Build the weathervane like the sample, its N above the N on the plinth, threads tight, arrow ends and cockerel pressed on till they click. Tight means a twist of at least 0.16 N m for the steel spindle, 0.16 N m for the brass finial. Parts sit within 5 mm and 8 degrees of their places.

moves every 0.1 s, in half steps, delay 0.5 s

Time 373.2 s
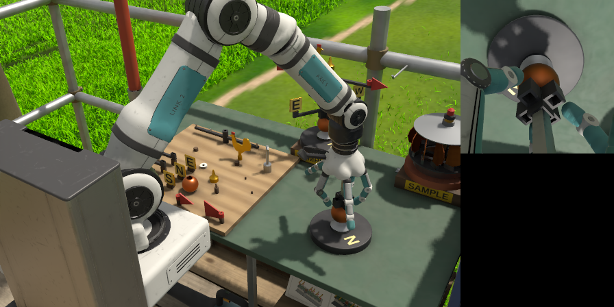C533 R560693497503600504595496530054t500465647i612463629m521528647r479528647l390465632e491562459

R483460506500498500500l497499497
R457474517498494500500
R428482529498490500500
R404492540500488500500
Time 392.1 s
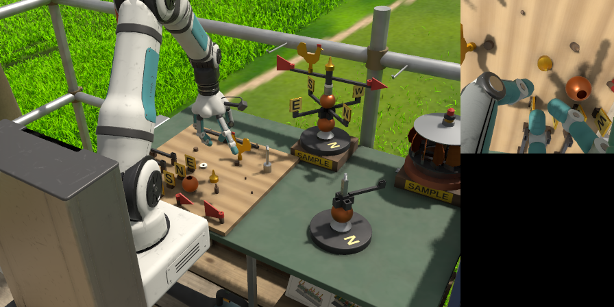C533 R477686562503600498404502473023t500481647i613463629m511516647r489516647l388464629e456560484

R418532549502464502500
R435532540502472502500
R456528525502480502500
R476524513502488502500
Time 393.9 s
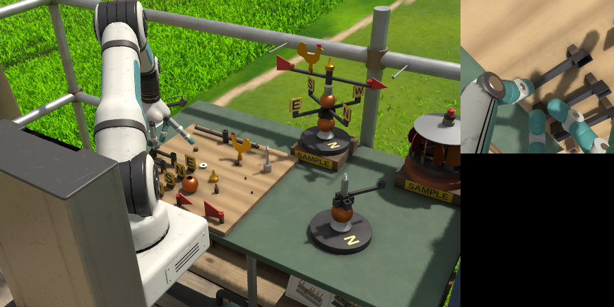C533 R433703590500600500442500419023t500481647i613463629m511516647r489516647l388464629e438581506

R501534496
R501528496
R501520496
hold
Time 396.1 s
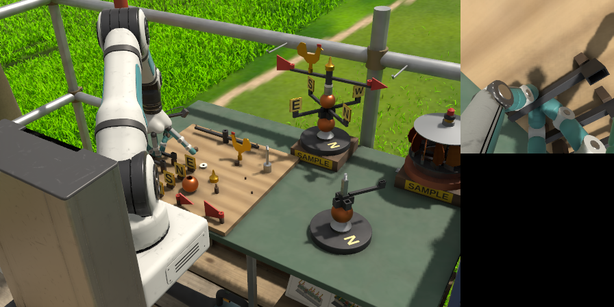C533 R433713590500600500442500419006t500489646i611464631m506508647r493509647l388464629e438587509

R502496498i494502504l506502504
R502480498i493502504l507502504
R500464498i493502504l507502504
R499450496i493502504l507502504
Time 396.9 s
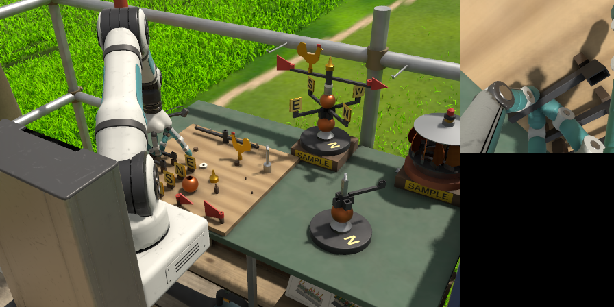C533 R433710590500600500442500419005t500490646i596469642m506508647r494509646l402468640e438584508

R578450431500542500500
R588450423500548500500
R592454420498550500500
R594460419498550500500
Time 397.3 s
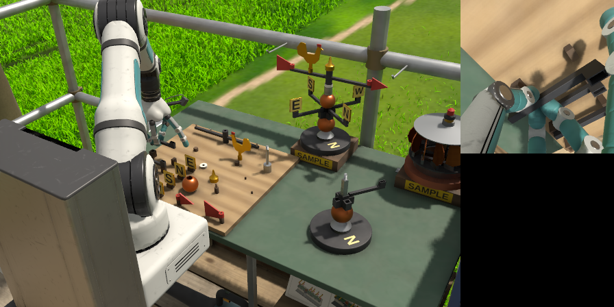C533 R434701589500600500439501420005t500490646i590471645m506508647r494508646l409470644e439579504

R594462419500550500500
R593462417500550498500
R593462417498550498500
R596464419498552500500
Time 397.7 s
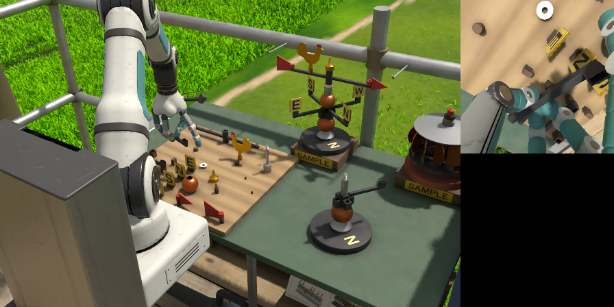C533 R450690576500600501419500441005t500490646i589471645m506508647r494508646l410471645e446566492

R596466419498552500500
R595468417498552498500
R595468417500552498500
R597470417500550498500
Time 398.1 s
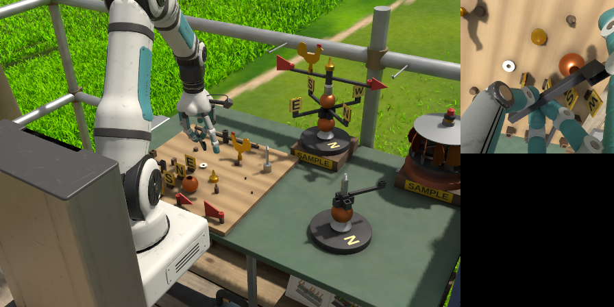C533 R471682559500600501403500476005t500490646i589471645m506508647r494508646l410471645e453556478

R597472417498550500500
R598472419498552500500
R598474419500552498500
R597476417500552498500
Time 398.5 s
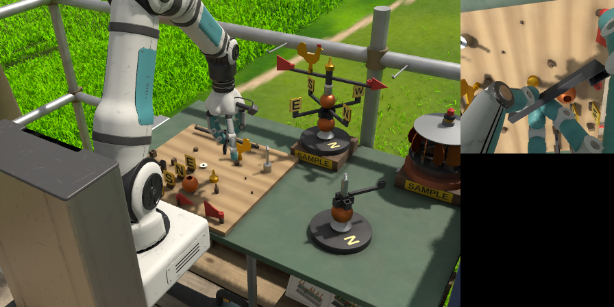C533 R491675542500600500401500515005t500490646i589471645m506508647r494508646l410471645e458551465

R597478417498552498500
R598482419498550498500
R594486421498548500500
R582494430500544500500
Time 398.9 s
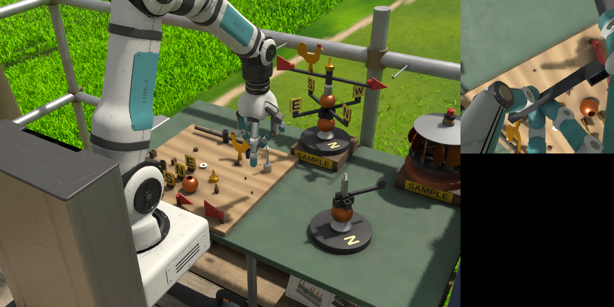C533 R515668522499600500417499556005t500490646i589471645m506508647r494508646l410471645e462548454

R566502442500536498500
R543514461498524498500
R526526478498514498500
R510546490500506498500t500515491m492486490
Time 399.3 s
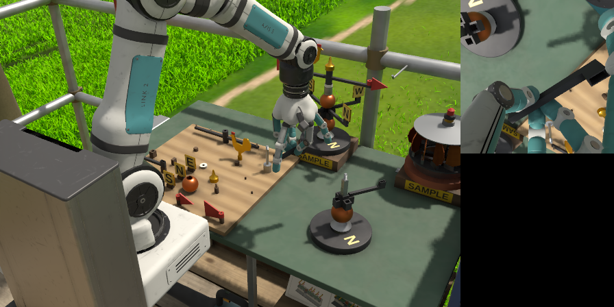C533 R536663505500600500444500583005t500490646i589471645m506508647r494508646l410471645e467548450

R501560496
R498566498
R498564498
R498550498
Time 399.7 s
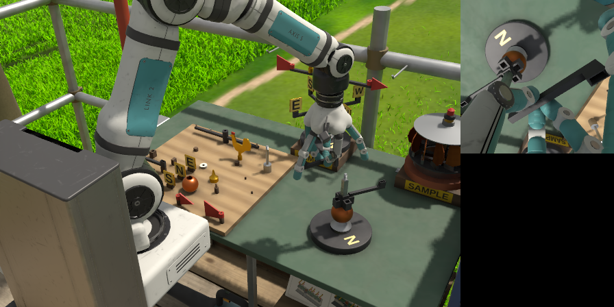C533 R548664495499600500464500593005t500490646i589471645m506508647r494508646l410471645e472550449

R500532498
R500514498
hold
hold
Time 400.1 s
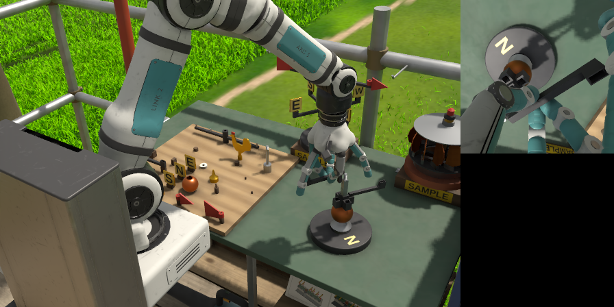C533 R550676494500600500467500594005t500489646i589471645m506508647r494508646l410471645e478553452

hold
hold
hold
R498500500
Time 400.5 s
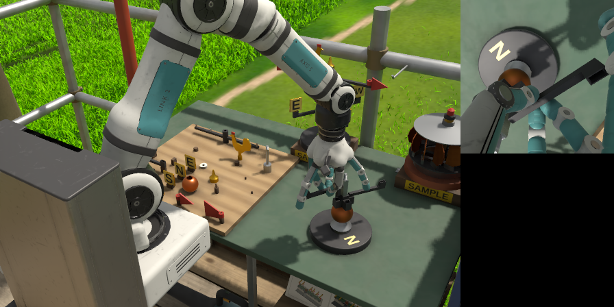C533 R550684494500600500466500594005t500489646i589471645m506508647r494508646l410471645e482555454

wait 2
R498498498
hold
R500500498500502502500
R499504496501502504500
R499506496501502506500
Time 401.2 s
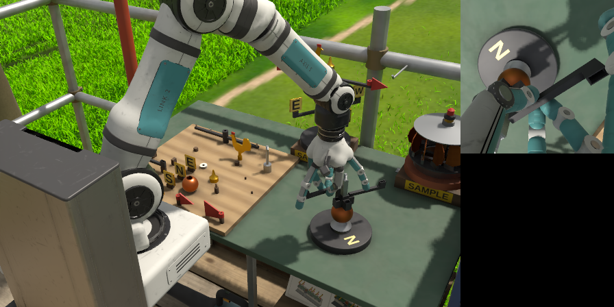C533 R550684494500600500466500594005t500489646i589471645m506508647r494508646l410471645e482555455

R499508496501502504500
R500510498500502502500
R498510498
R498510498r507488491
R498510498
R498510498
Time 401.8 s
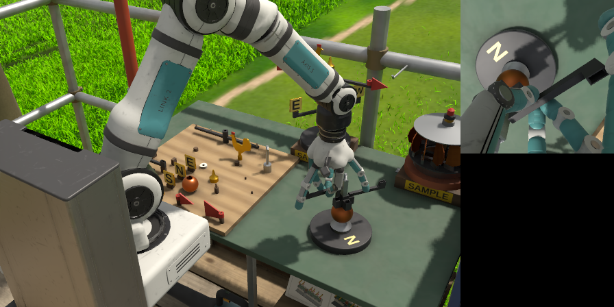C533 R550685494497600500468499595005t500489646i589471645m506508647r494508646l410471645e483556455

R500510498
R500512498
R500512498
R498510498
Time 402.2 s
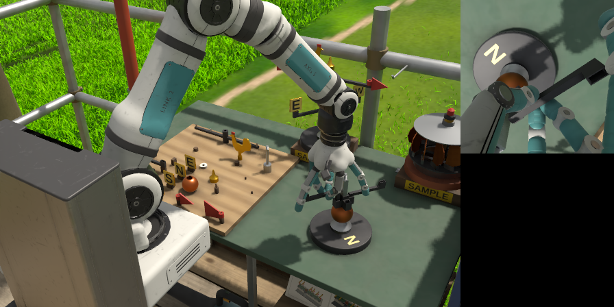C533 R550688494497600500469498595005t500489646i589471645m506508647r494508646l410471645e485557456

R498510498
hold
R500502498
Rt500516490m492487491r507489493
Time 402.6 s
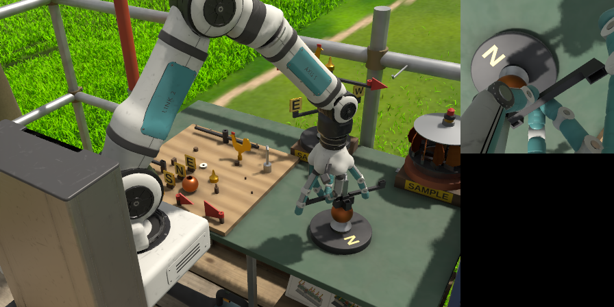C533 R550690494497600501468498595005t500489646i589471645m506508647r494508646l410471645e486558456

hold
hold
Rt500508495m496493495r504494496
Rt500499500m500499500r500500499
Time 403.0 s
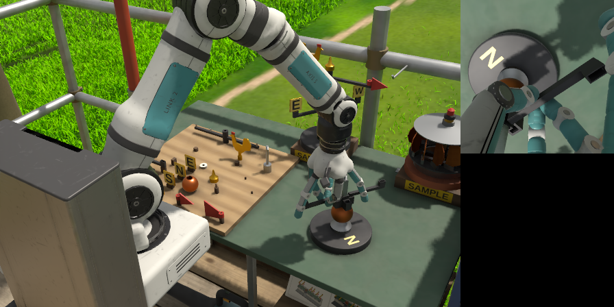C533 R550692494497600500468498595005t500489646i589471645m506508647r494508646l410471645e487558457

R498500498m500501500
Rm500501500r500501500
Rt500500499m500501499r500501499
Rt500499499m501501499r499501499
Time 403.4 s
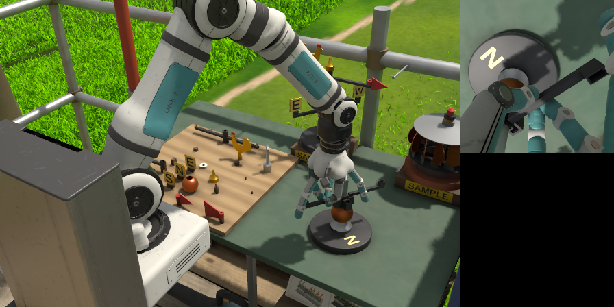C533 R550692494497600501468498595005t500489646i589471645m506508647r493508646l410471645e487558457

Rt500495500i502500499m503504500r497503500l498499499
Rt500493500i512496494m504506500r497505501l488496493
Rt500495500i513496492l485495491
Rt500498500i513496492m502503500l485495490
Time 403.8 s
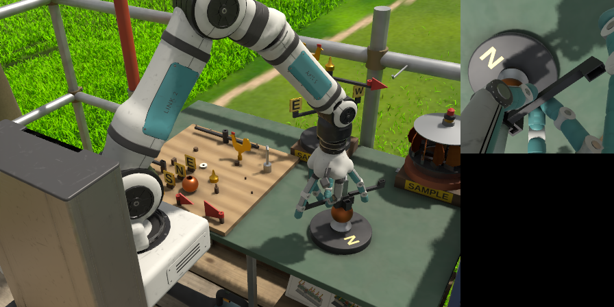C533 R550692494497600501468498595009t500487647i589471645m507509647r493510647l410471645e487558457

Ri512496491r499501500l488496491
Ri510497492l491497493
Ri507497494l494498495
hold
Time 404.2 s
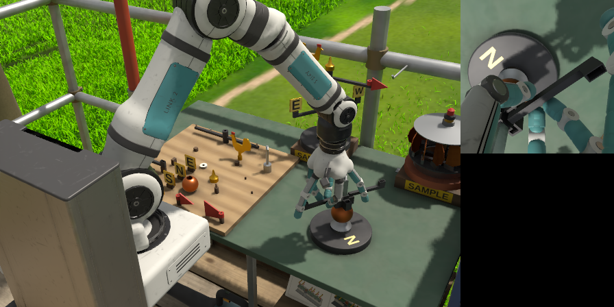C533 R550692494497600501468498595016t500483647i593470644m509512647r491512646l407470644e487558457

Ri502499498
Ri501500499
hold
R500490498
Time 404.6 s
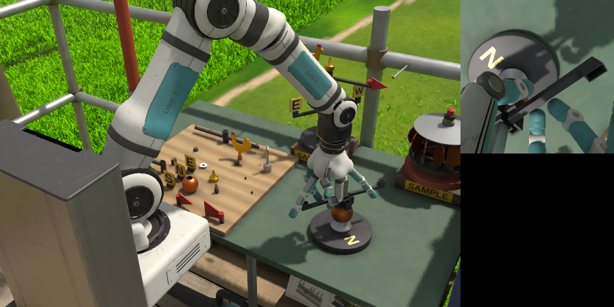C533 R550692494497600501468498595022t500481647i609465632m511515647r489515647l389464631e487558457

R500474498
R500452498
R498434498
R496432501
R494444501
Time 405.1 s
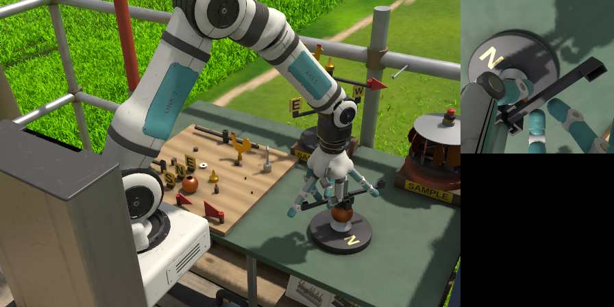C533 R550692494497600500468498595022t500481647i613463629m511515647r489515647l387464629e487558457

R480462510
R454476526
R427486542
R405496554
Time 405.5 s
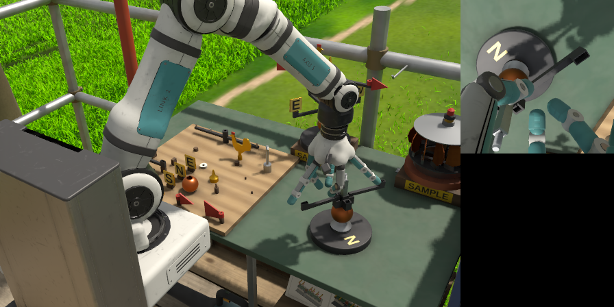C533 R550681494497600501469498595022t500481647i613463629m511515647r489515647l387464629e482555454

R394504561500500502500
R391508563
R391512563500504502500
R390514561500508500500
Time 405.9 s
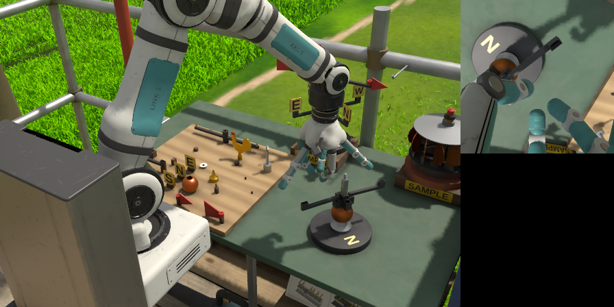C533 R540673499497600500468499595022t500481647i613463629m511515647r489515647l387464629e473551452

R392516561500510500500
R392516563500514502500
R392520563500518502500
R392522563502522500500
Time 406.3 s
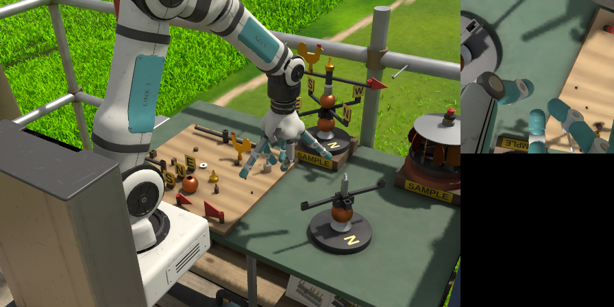C533 R517675513497600500470499595022t500481647i613463629m511515647r489515647l387464629e463548454

R392522563502526500500
R392522563500528502500
R394524563500528502500
R394526563500530500500
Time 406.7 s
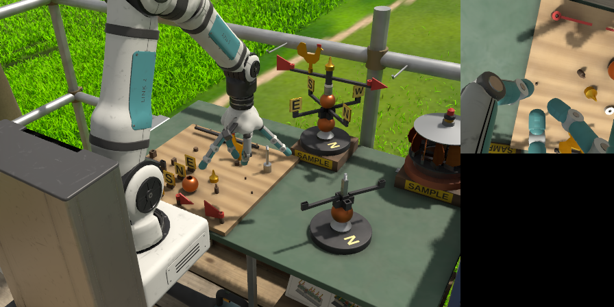C533 R493679527497600499479500598022t500481647i613463629m511515647r489515647l387464629e458548458

R394526563502534500500
R394528563502534500500
R394530563500536500500
R394532563500538500500
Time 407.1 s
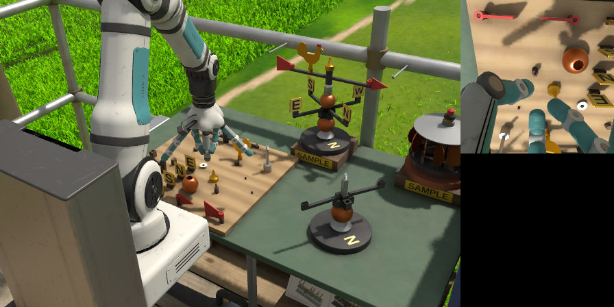C533 R470684540498600499499501600022t500481647i613463629m511515647r489515647l387464629e452551467

R398536560502536500500
R405538556502536502500
R416536550500532502500
R434534538500526500500
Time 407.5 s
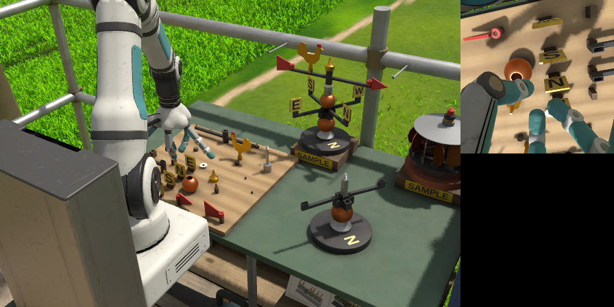C533 R446690554499600499525501597022t500481647i613463629m511515647r489515647l387464629e445556479

R454530526502520500500
R474526513502512502500
R489516506
hold
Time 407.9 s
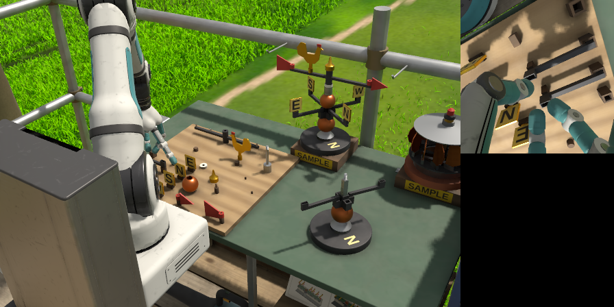C533 R427697565500600499547501588022t500481647i613463629m511515647r489515647l387464629e438563488

hold
hold
hold
hold
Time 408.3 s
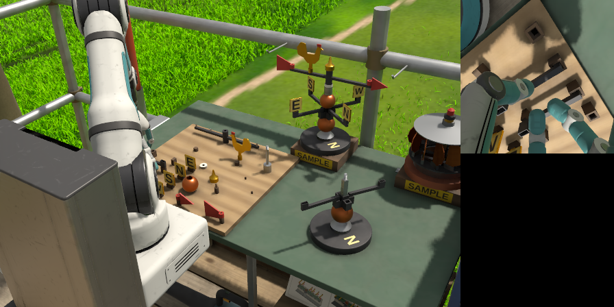C533 R418703570500600499557501582022t500481647i613463629m511515647r489515647l387464629e432571496

R502500498
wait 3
R501510496
R501524496
R501534496
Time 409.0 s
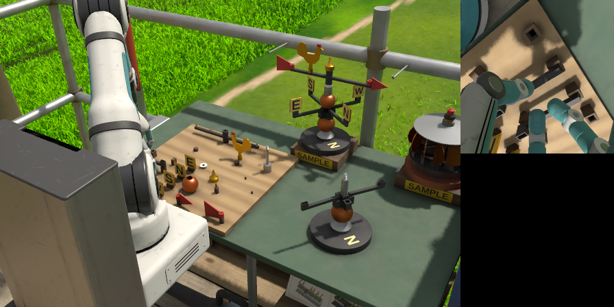C533 R418704571500600500557500582022t500481647i613463629m511515647r489515647l387464629e432571496

R499534496
R500526498
R502518498
R502508498
hold
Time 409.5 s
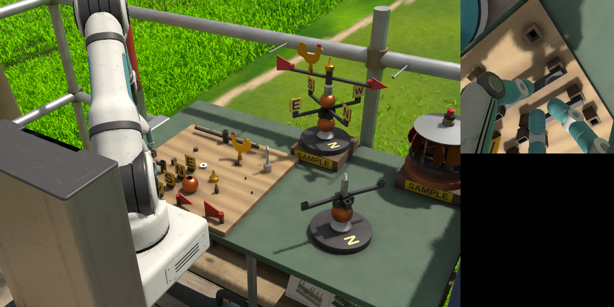C533 R419706570500600500557500582022t500481647i613463629m511515647r489515647l387464629e432572497

hold
Rt500502500m499499500r501499500
Rt500505500m497496500r503496500
Rt500505500
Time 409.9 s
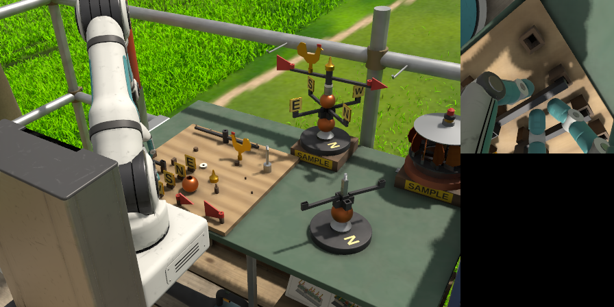C533 R419712570500600500557500582022t500481647i613463629m511515647r489515647l387464629e431575500

Rt500505500m497496500r503496500
Rt500505500m497495500r503496500
Rt500505500m497495500r503496500
Rt500505500m496495500r504495500
Rt500504498m497497498r502497498
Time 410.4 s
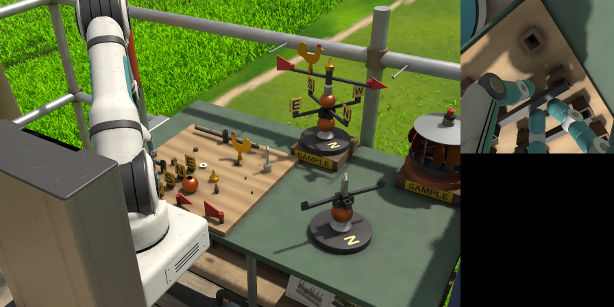C533 R419713570500600500557500582019t500483647i613463629m510514647r490514647l387464629e431575500

Rt500510494i496501504m494493494r506493494l502501502
Rt500515489i494502505m491488490r509488490l505502505
Rt500516489i494502505m491487490r509488490l507502506
Rt500516490i494502505r509487491l507502506
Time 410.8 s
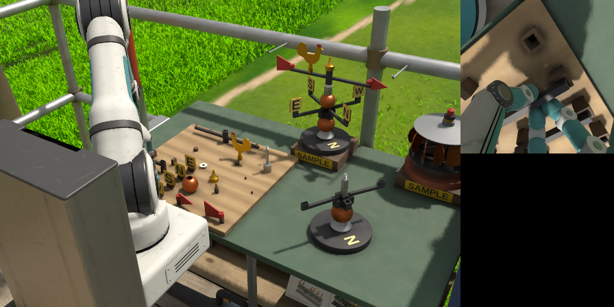C533 R419713570500600500557500582008t500488647i613463629m508510648r493510647l387464629e431575500

Ri494502505m491487491l506502505
Ri494502505l506502505
Ri494502504
R500496498i495502503
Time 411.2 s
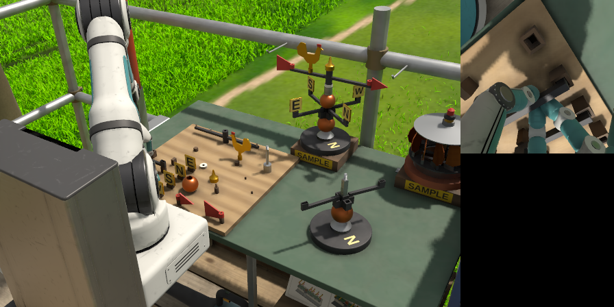C533 R419713570500600500557500582005t500490647i610464632m506509647r494509647l389464631e431576500

R500482498
R500466498i495502503l501500501
R501454496i494502503
R503448495
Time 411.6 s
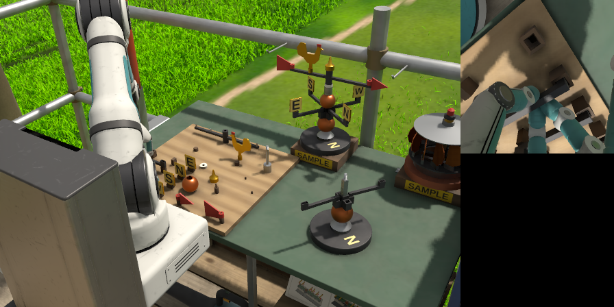C533 R419713570500600500557500582005t500490646i603467638m506508647r494508647l397467638e431575500

R516450489500502500500i496501502
R534456477500506500500i496501502
R560458463500508500500
R582456451500510500500
